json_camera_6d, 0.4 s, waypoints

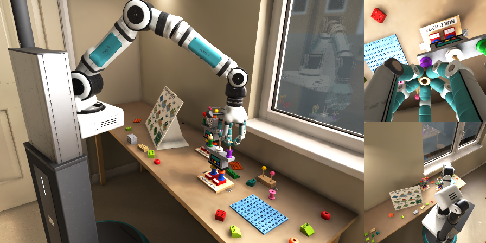R 189 80 949, -4 95 31, 62 -22 75, 16, tips 0 -18 144, 15 -5 144, 9 12 144, -9 12 144, -15 -5 144. Base. Camera 619, 1 -94 -35
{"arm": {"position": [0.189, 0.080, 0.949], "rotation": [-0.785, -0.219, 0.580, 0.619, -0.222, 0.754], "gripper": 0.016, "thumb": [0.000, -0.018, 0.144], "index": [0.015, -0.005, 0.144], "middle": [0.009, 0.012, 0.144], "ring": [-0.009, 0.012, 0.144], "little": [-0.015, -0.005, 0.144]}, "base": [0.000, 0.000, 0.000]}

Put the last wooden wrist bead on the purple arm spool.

{"arm": {"position": [0.187, 0.080, 0.950], "rotation": [-0.785, -0.219, 0.580, 0.619, -0.222, 0.753], "gripper": 0.001, "thumb": [0.000, -0.012, 0.142], "index": [0.005, -0.002, 0.138], "middle": [0.005, 0.005, 0.140], "ring": [-0.005, 0.007, 0.140], "little": [-0.004, -0.003, 0.138]}, "base": [0.000, -0.001, 0.000]}
